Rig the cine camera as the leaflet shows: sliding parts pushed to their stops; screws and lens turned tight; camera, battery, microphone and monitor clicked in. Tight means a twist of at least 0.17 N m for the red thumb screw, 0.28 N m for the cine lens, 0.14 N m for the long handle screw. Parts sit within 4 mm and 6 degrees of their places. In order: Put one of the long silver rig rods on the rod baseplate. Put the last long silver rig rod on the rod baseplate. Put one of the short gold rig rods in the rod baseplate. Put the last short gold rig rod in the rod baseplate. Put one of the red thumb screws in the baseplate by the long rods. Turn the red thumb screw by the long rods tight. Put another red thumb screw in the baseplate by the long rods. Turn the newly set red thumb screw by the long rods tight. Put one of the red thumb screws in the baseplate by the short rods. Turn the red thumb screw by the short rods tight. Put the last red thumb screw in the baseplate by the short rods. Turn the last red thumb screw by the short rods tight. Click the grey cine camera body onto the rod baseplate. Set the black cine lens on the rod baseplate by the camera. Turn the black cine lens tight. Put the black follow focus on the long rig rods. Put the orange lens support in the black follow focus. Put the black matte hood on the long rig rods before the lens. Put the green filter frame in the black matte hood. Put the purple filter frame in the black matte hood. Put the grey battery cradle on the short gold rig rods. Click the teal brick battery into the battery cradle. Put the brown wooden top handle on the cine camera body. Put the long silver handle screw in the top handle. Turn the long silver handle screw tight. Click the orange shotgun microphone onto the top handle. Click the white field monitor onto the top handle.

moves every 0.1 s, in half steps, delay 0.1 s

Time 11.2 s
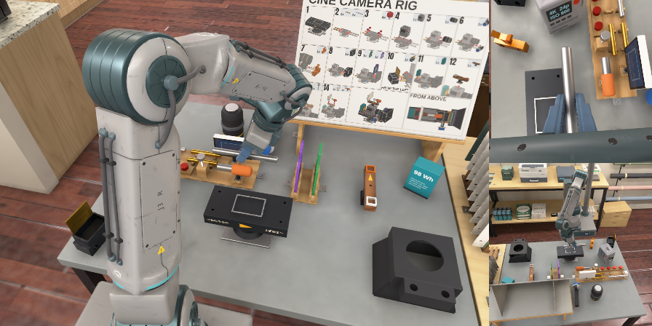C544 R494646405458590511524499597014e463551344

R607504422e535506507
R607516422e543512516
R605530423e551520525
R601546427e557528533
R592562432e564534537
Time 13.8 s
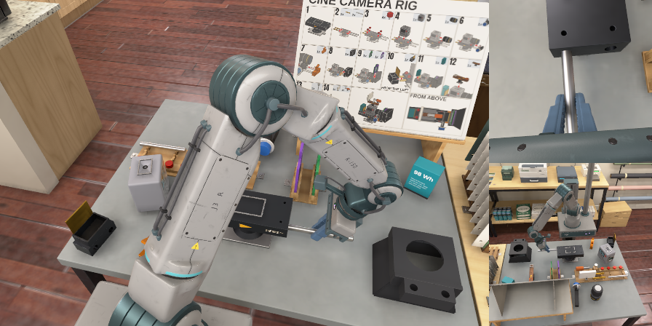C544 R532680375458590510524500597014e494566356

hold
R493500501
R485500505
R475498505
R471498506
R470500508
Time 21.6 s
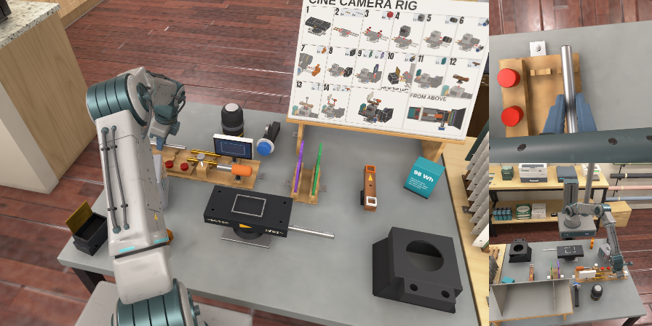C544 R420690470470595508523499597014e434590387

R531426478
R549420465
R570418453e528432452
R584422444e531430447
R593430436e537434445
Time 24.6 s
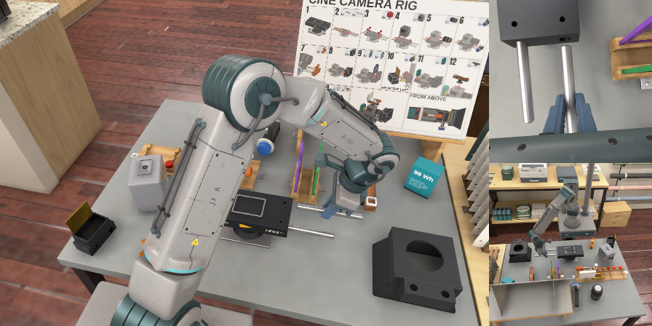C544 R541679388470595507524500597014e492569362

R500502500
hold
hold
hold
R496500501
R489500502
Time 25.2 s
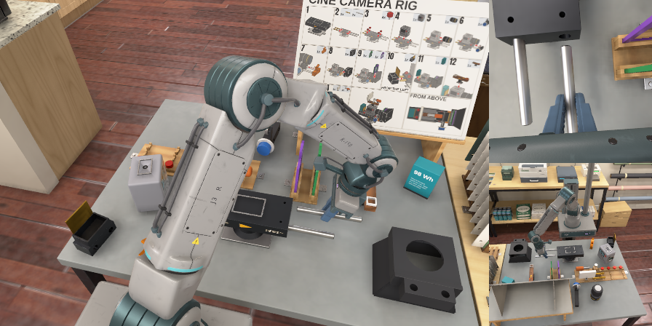C544 R541680388470595507524500597014e492569362

R486500502
R487498503
R489498502
R489500502
R491500502
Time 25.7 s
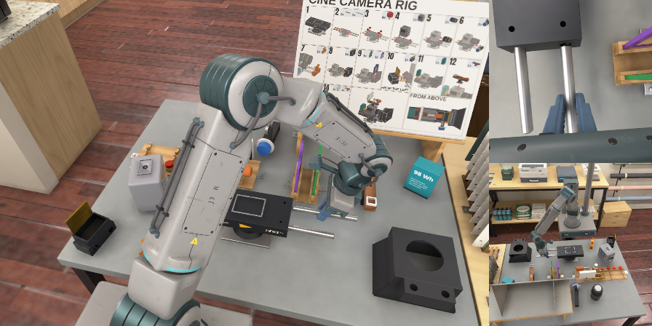C544 R537680389471595508524500597014e490568361

R494500502
R494500502500500500500
hold
hold
hold
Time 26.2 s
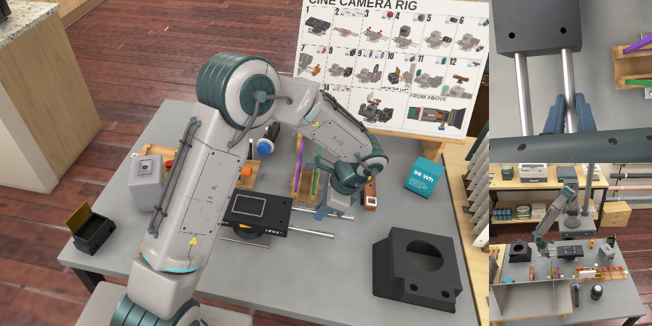C544 R536680390471595508524500597014e489568361

R493498501
R484498503
R477500504
R471500506
R470500508
R468498509
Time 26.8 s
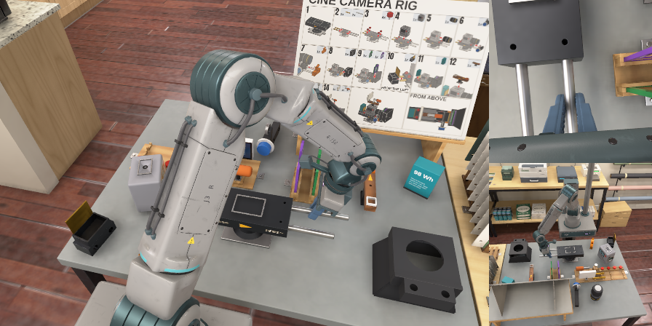C544 R531680391471595508524499597014e486566360

R472500508
R478500505
R484500503
R489498502
R493500501
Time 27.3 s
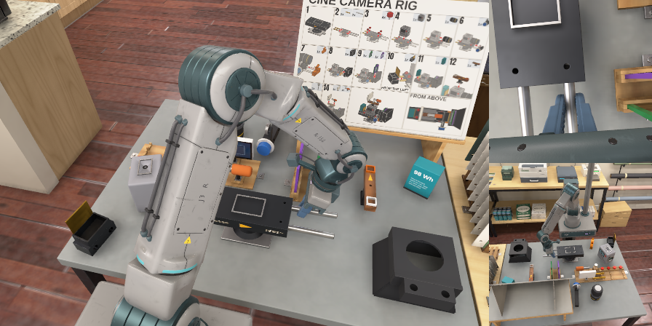C544 R526680392471595508524500597014e484564360

hold
hold
R498500501500500500510
hold
R500500500
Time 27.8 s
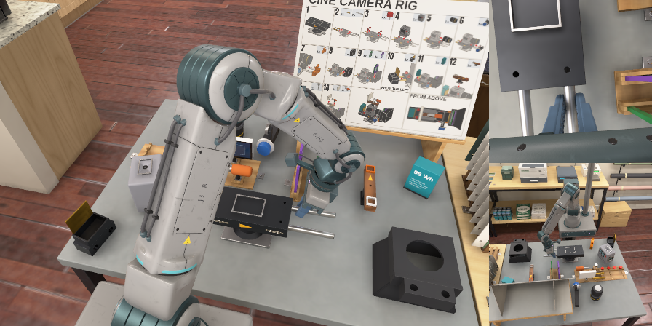C544 R525680392471595508524500597024e483564360

hold
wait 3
R506486498
R509470495500502500500
R502454493500508500500e480480480
R488446492500516500500e470472471
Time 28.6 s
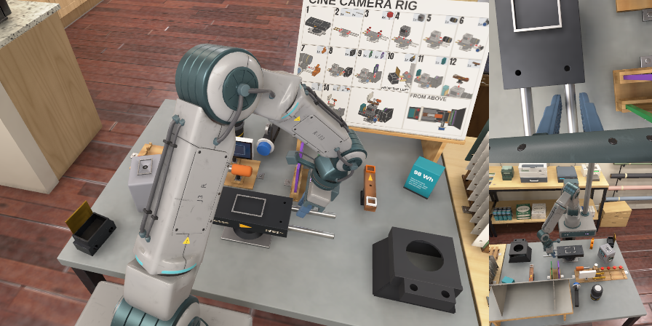C544 R526676392471595508525500597024e482562357

R462440496501532502500e452460454
R439438502501548502500
R421436515501562502500
R413434527500572503500
R412434539501576504500
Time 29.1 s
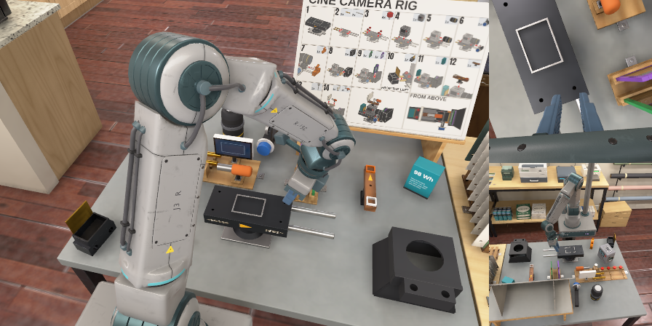C544 R513661393476595519559499581024e467550340

R416438546503578503500
R421444549503574503500
R427450550503572503500
R434458549503568503500
R437464549503566500500
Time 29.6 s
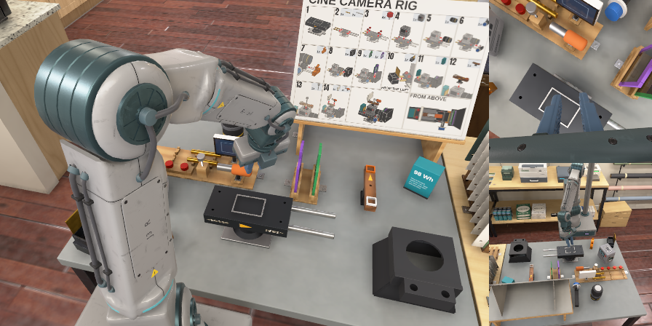C544 R493646404491594533596499529024e459545319

R437468549503564500500
R436470552503566500500
R438474553503566503500
R435482559501570502500
R431490561503574500500
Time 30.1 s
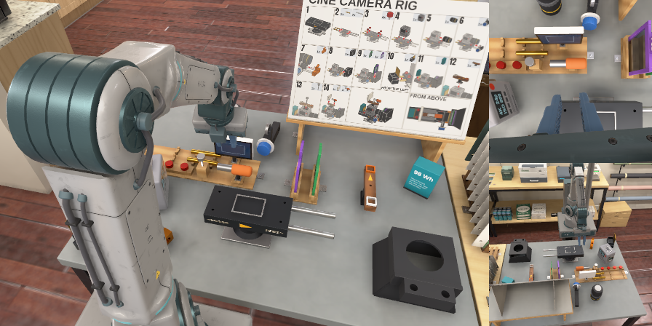C544 R477639417510593535596500473024e456545320

R430502568504578499500e443514575
R431514570504578499500e425526591
R435532572502580499500
R441550572502580499500
R448572568502578499500
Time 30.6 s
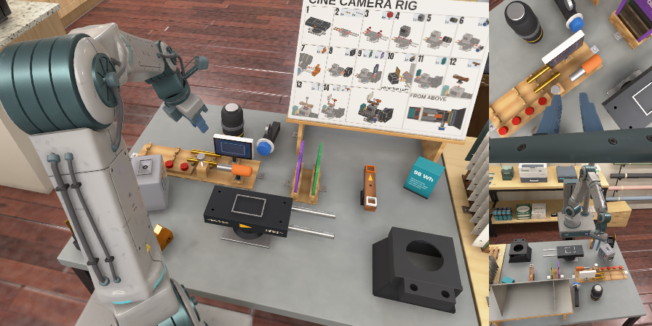C544 R459642434531593522559500419024e437553344

R457592563503574497500
R469606556503570497500
R479614549502564499500
R491612539502556499500
R496604530502546499500
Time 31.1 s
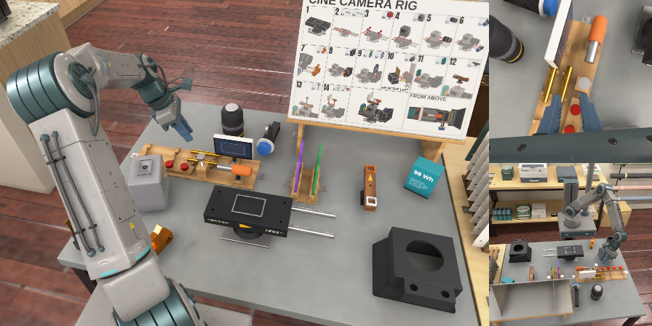C544 R450667449540592500501500400024e420577371

R498584520502536499500
R499562514500526500500
R502536509500514500500
R503516503501506502500
hold
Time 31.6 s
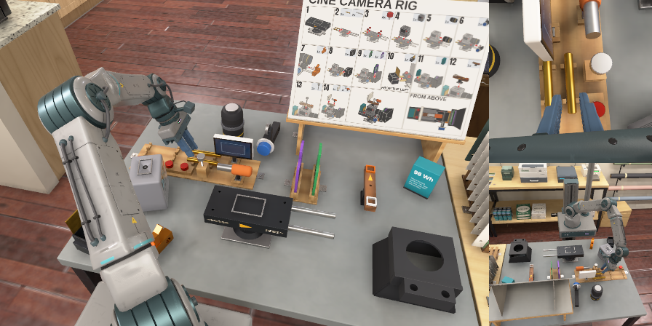C544 R450684453540591490477500403024e418590380

hold
hold
hold
R497500500
R500502500
R503512500
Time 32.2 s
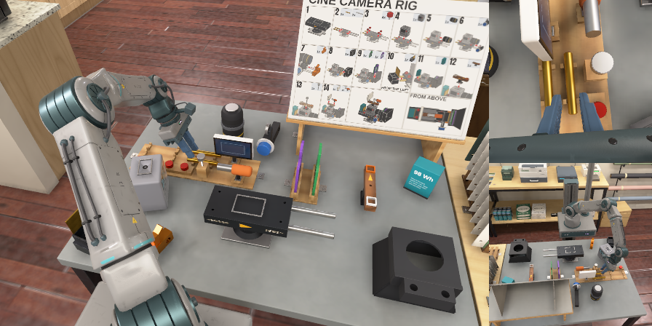C544 R450684453539591491476501403024e418589380

R509522498
R515534495
R517538496
R515534495
R509522498
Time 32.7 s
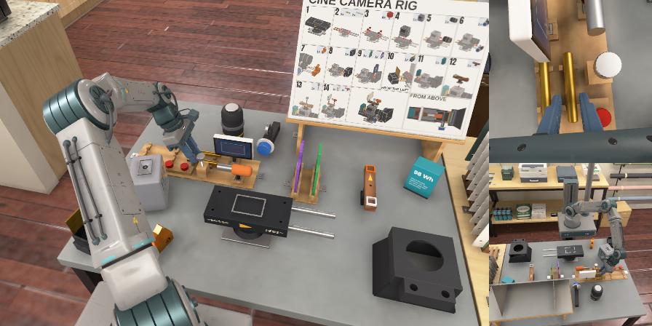C544 R453691452539591491476500403024e419593382

R504510499
hold
hold
R500500500500500500476
R502500499
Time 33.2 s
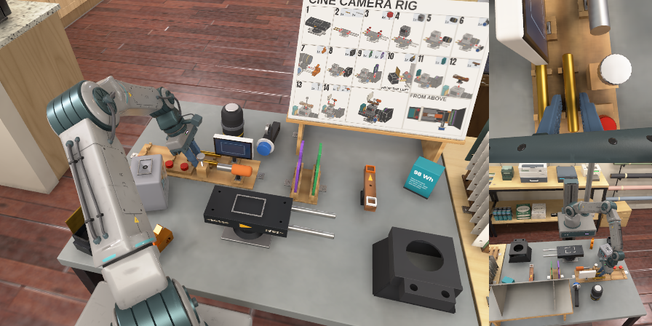C544 R454693452539591491476501403024e419593383

hold
hold
hold
hold
R500488500
R500472500
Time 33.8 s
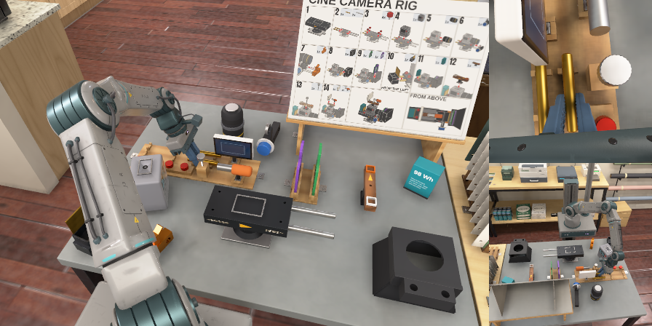C544 R454693452539591491476501403014e419593383

R500450500
R500434497
R500416494
R500402487
R498390476
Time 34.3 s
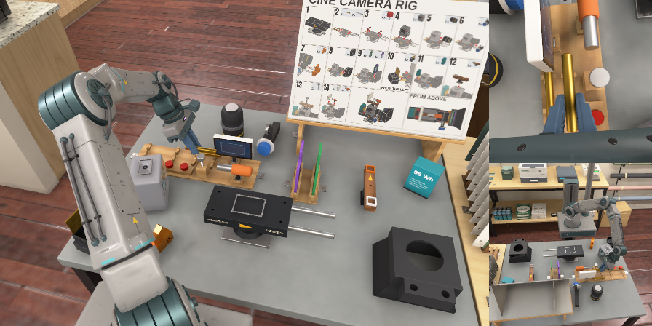C544 R454675451539592491477501403014e420583377

R496392459
R492410436
R491438413
R488478394
R488514384
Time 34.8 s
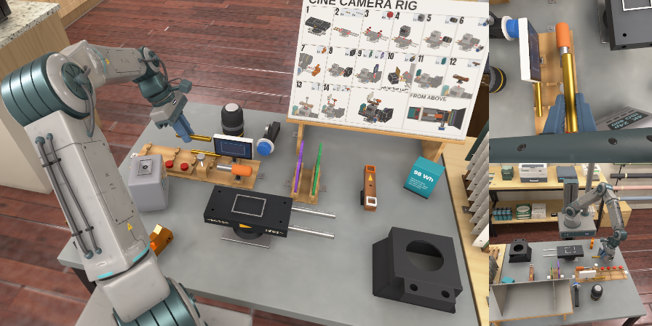C544 R452656434539592492476501403014e422566358

R486546385
R487564390
R488574397
R489574407
R490564421
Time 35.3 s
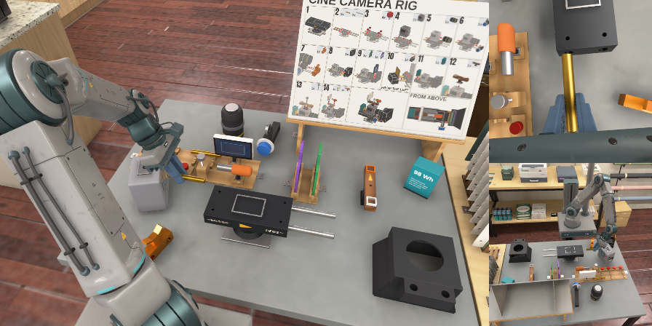C544 R449672407540591491476501403014e420559346

R491552434
R494534453
R497520471
R500508487
R500504494
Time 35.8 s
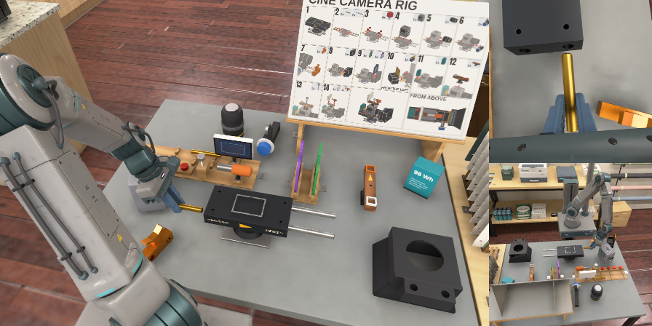C544 R448680396539591491476501403014e418559344

hold
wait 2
R504500499
R510500497
R513498497
R513498497
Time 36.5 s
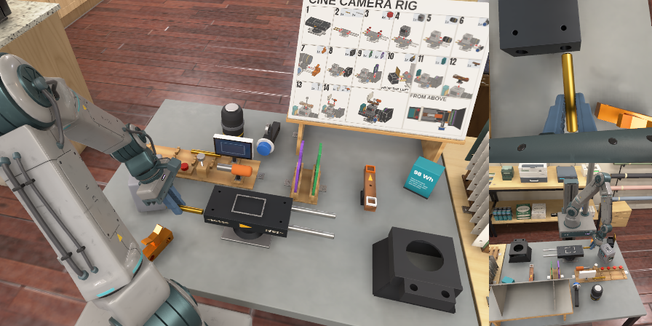C544 R449680395539592491476501403014e418559344

R511500498
R511500498
R510500497
R510500497
hold
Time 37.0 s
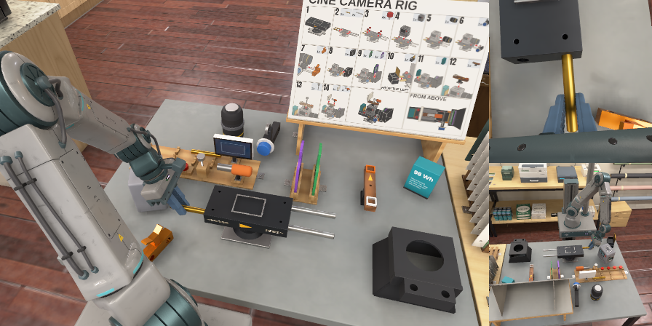C544 R451680395539591491476501403014e419559344

hold
hold
R506500498
R513500497
R522500495
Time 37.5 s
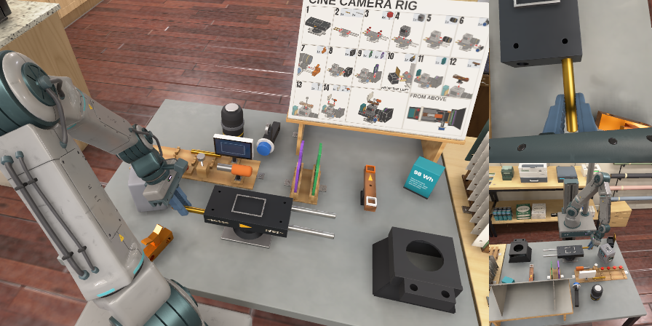C544 R453680394540591491476501403014e420558344

R529500494
R532500491
R532500491
R526500493
R523500493
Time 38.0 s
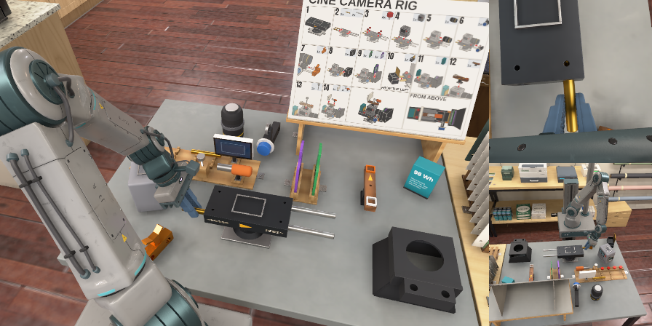C544 R460680393539591491476501403014e423557344

R517500496
R513500497
hold
R504500499
hold
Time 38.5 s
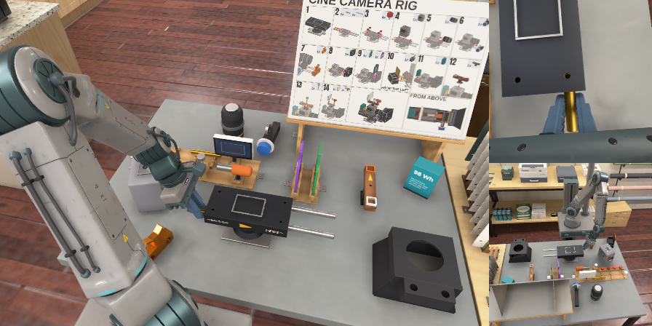C544 R462680392539592491476501403014e424557344

hold
R503500500500500500510
R500500500
hold
hold
hold
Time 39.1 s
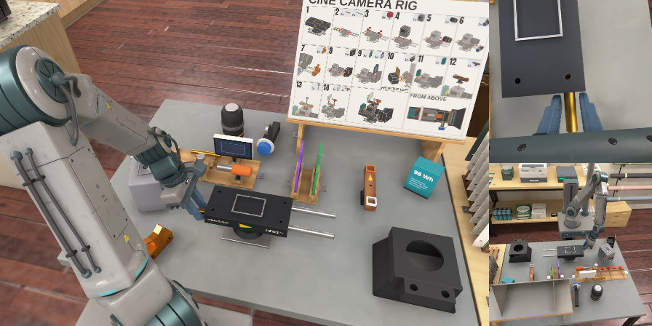C544 R462680392539592491476501403024e424557344

hold
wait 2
R494486502
R488470505
R482454513
R482446526
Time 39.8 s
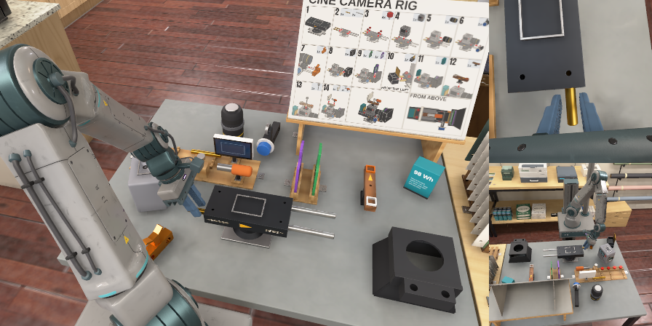C544 R460675393539592491476501403024e425555341

R485444553
R488450579
R489462607
R488474624
R487490632
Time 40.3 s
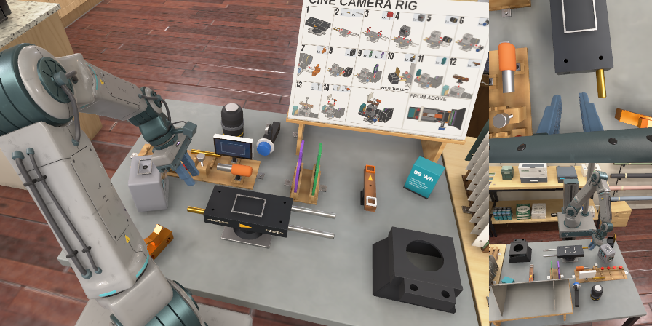C544 R457663414539592491476501403024e424559348

R488502634
R490516635
R490528633502500499500
R491546624
R490560611
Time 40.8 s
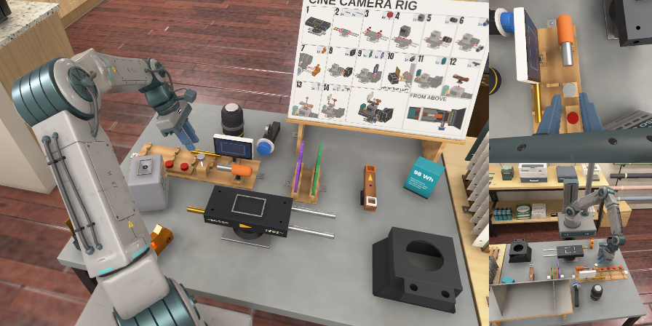C544 R453668447540591490476500403024e420578373

R492570589
R494570563
R497556537
R499540517
R500520506
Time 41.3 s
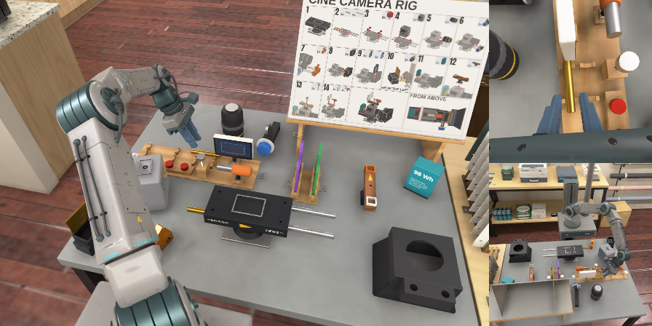C544 R452683462540591491476500403024e422596386

R500508500
hold
hold
R500500500
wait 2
R504510499500498500500
R509520498
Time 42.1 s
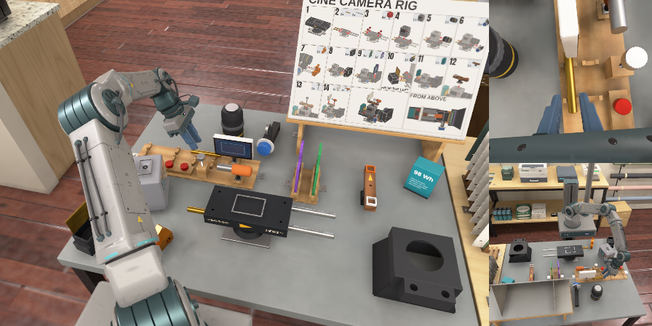C544 R452684462540591491476501403024e421596386

R513532497
R516538497
R516536497
R513526497
R506514498
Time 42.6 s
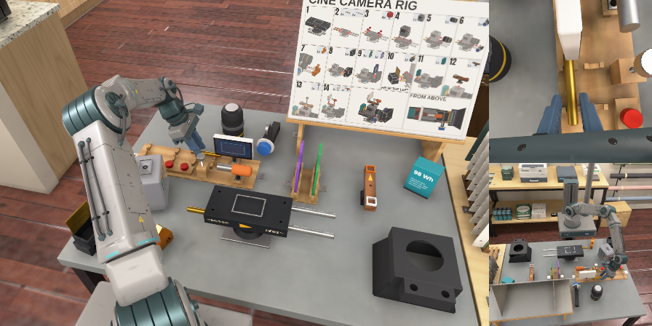C544 R455692461540591491477501403024e422599388

R502504499
hold
R500498500500500500476
hold
R503500500
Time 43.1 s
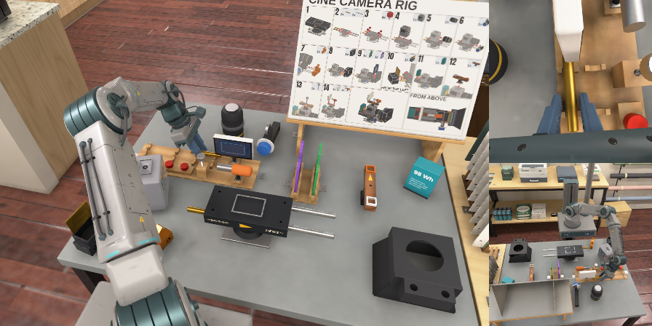C544 R456693461540591491477501403014e422599388

hold
hold
hold
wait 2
R497496500501500504500
R497490500502500511500
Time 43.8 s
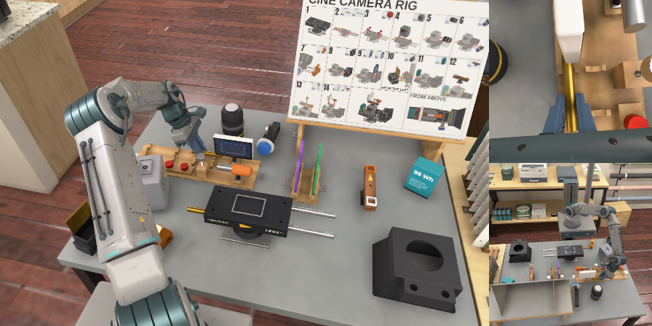C544 R456693461539592492477501403014e422599388

R496486501503500516500
R496486501504500517500
R489490502505500515500
R483492504503500510500
R475494505
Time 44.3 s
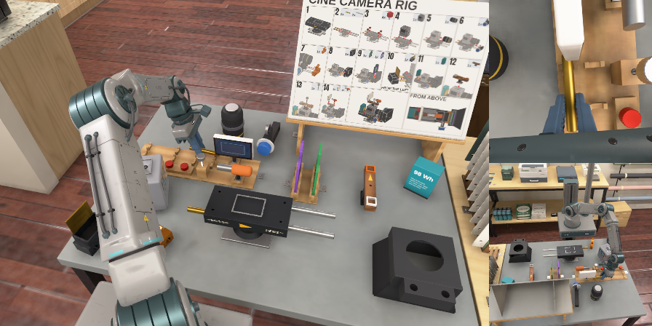C544 R454690461528596495477501403014e427594387

R470494508
R471488506
R475478505
R484464503
R489452502499500498500
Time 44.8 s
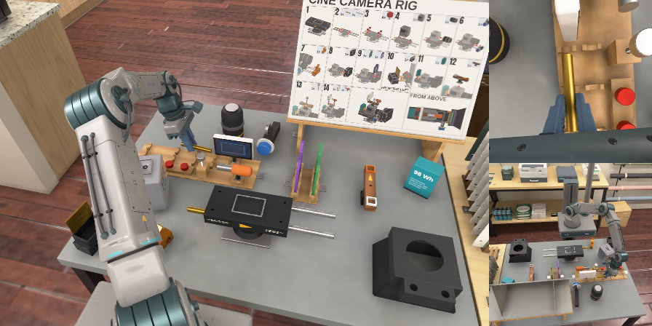C544 R447686463527596495477501403014e425593386

R496434495497500497500
R500416487499500496500
R504404468499500496500
R506404445498502494500
R508432414498502494500
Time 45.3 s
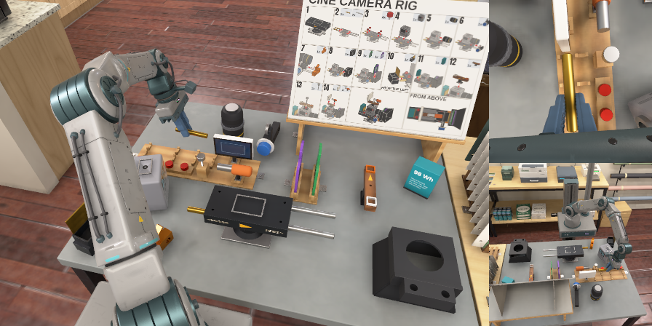C544 R447666457530595494477501403014e424581377

R508468393496500493500
R509508379498500491500
R511538377498500491500
R512560382496500493500
R511566390496500493500
